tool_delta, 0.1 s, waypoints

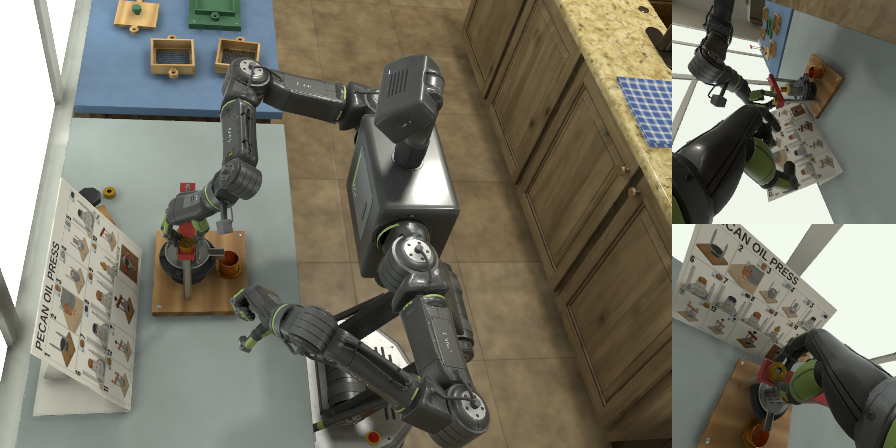R -140 1211 921, -1 100 1, -100 -1 2, 22, tips 10 26 124, 24 66 125, 6 60 123, -11 43 56, -22 42 51. L -10 1156 690, -62 78 -6, 11 1 -99, 33, tips 15 -14 109, 16 -81 110, 6 -43 74, -10 -40 66, -21 -39 60. Base. Camera 1447, 11 77 63, 99 -15 0

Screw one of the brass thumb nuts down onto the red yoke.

R504498502501500499523t505488500i500512500m500518501r500499503l500499503 L500502500500500500501t500500500i500500501m500500499r500501499l500499498 B500500500
